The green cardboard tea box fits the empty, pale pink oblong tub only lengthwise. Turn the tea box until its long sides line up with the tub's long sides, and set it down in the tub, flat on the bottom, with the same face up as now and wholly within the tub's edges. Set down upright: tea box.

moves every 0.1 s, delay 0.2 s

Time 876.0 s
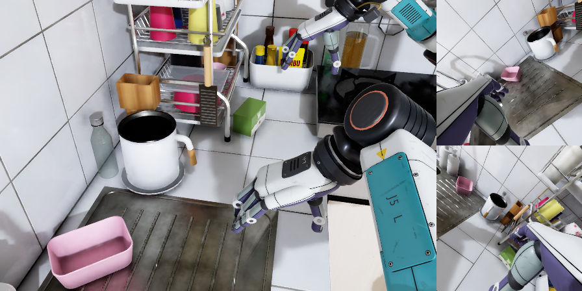C538 R556595451500600500402500520093t515490622i521603619m504605623r487605619l472601598e646591468 L525606346500600500598500480093t515510622i521397619m504395623r487394619l472398598e552577260

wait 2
R499500499499499500500
R497502499497499499500e498498500
R494504499496498499500e497497500
R492505499495497498500e496496500 L501499500
R491506499493497498500e495495500
R489507500491498498500e498492501
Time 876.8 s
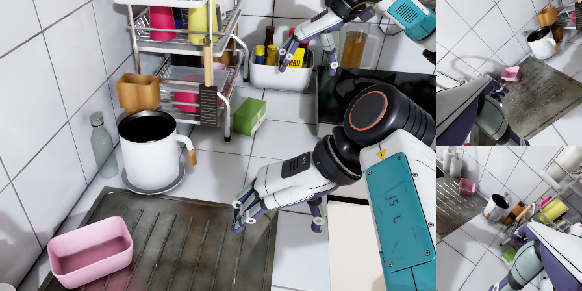C538 R553596451503600494401504516093t515490622i521603619m504605623r487605619l472601598e644590467 L525606346500600500598500480093t515510622i521397619m504395623r487394619l472398598e552577260

R488508501490498498500e498491501
R487506502489498499500e495492500
R486506505489499500500e495493500
R486506508488501500500e497491500
R487505511488502501500e498488501
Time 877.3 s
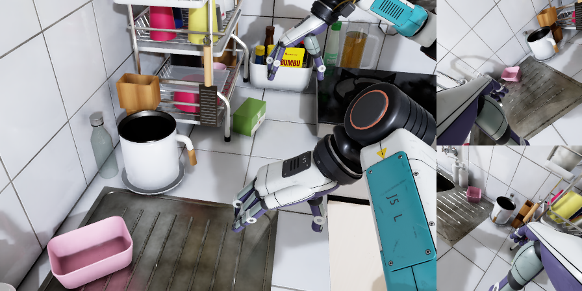C538 R546600451506597475401510511093t515490622i521603619m504605623r487605619l472601598e641586468 L525605346500600500598500480093t515510622i521397619m504395623r487394619l472398598e552577260

R487503515488504502500e498487501
R488502520488506503500e500491500
R489500524489507504500e500490500
R491500527490508504500e501489500
R492498530492510504500e500489501
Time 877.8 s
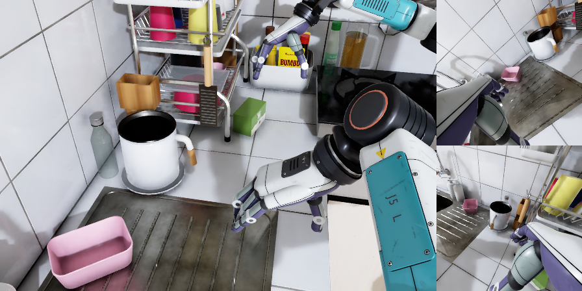C538 R538602459500588453402510517093t515490622i521603619m504605623r487605619l472601598e640580468 L525605346500600500598500480093t515510622i521397619m504395623r487394619l472398598e552577260

R493497532493511505500e501490501
R496496534494511506500e502492501
R499495533495510505500e503492500
R501495531496510505500e503493500 Le500499500
R501495528498509505500e503495501
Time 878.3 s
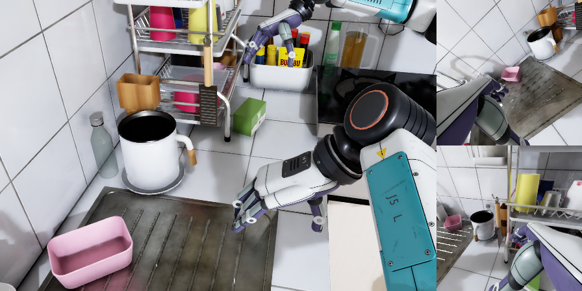C538 R534600475484581443406505533093t515490622i521603619m504605623r487605619l472601598e641576468 L525605346500600500598500480093t515510622i521397619m504395623r487394619l472398598e552577260

R502496524498508504500e502496500 Le500499500
R502496518499506503500e501496500
R502497513500504502500e501497499
R501498506
hold
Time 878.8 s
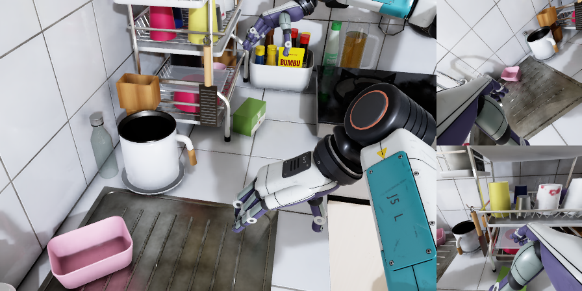C538 R534598489471577443411500546093t515490622i521603619m504605623r487605619l472601598e642573468 L525606346500600500598500480093t515510622i521397619m504395623r487394619l472398598e552577260

R500499500
hold
hold
R501501500 L500501500e499506501
R500505499e500510501 L500505500e498515503
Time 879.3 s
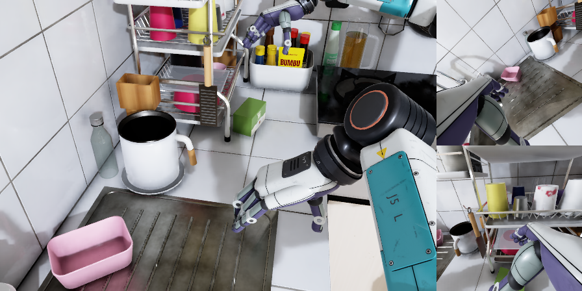C538 R534597490470577443412500547093t515490622i521603619m504605623r487605619l472601598e642572468 L525606346500600500598500480093t515510622i521397619m504395623r487394619l472398598e552577260

R500511500e499520501 L500511500e497525504
R500517500499500499500e498528502 L500517500e496532505
R500522500e498532502 L500522500e495537505
R499526500e499533502 L500526500e495540505
R500526500e500531502 L500526500e495539505
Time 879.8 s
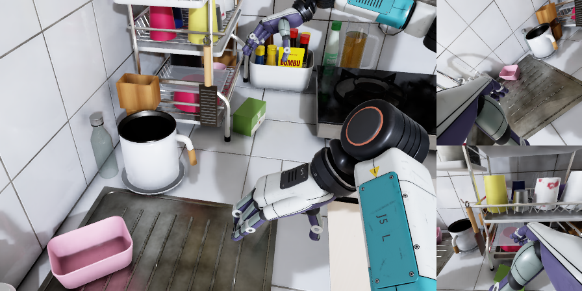C538 R534605490471577443412501547093t515490622i521603619m504605623r487605619l472601598e641584468 L525613346500600500598500480093t515510622i521397619m504395623r487394619l472398598e550591262

R501524500e501529502 L500525500500500499500e495536505
R500521500e500528502 L500522499e495532505
R500522499e499528502 L500522500e495532505
R500521499e500526502 L500521500e495530505
R501520500e500524502 L501519500e495529505
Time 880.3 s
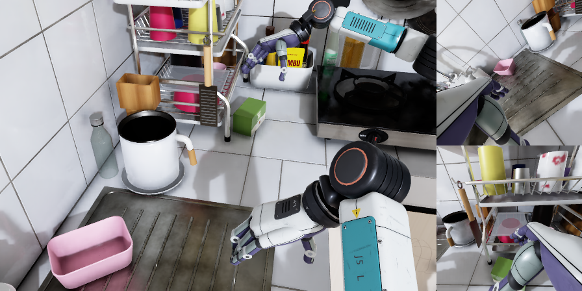C538 R534619490471577443412501547093t515490622i521603619m504605623r487605619l472601598e641600469 L525627346501600500598499480093t515510622i521397619m504395623r487394619l472398598e548611264

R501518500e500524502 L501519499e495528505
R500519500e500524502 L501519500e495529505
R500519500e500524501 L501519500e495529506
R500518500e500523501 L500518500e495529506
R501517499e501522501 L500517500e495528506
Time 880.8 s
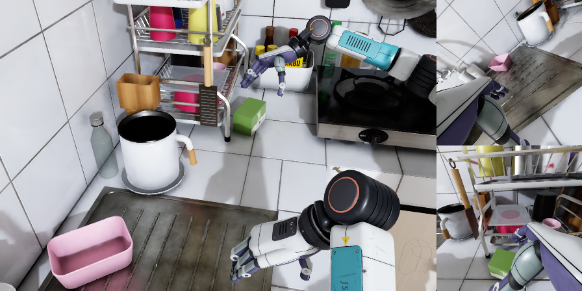C538 R534630490470577443412501547093t515490622i521603619m504605623r487605619l472601598e641614470 L525639346501600500598499480093t515510622i521397619m504395623r487394619l472398598e545628267

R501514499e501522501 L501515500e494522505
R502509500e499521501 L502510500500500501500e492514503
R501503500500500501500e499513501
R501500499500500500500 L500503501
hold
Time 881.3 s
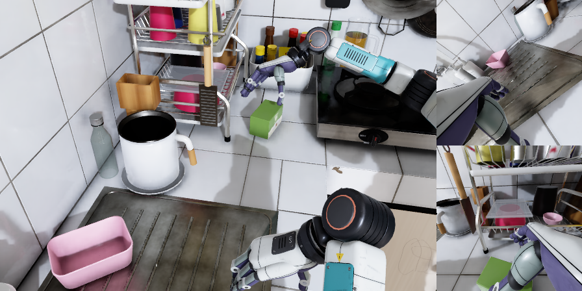C538 R534636489470577443412500547093t515490622i521603619m504605623r487605619l472602598e641622471 L526641346499600501598501480093t515510622i521397619m504395623r487394619l472398598e542634269

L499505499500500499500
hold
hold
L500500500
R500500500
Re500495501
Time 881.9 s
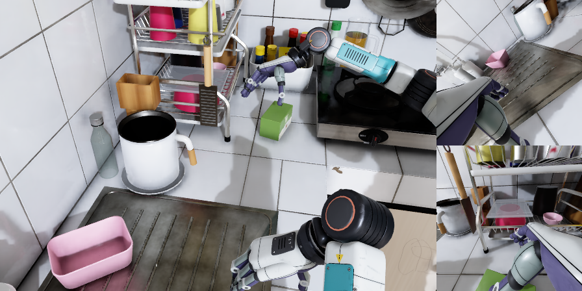C538 R534636490470577443412500547093t515490622i521603619m504605623r487605619l472602598e641622471 L525645346500600500598500480093t515510622i521397619m504395623r487394619l472398598e543636268

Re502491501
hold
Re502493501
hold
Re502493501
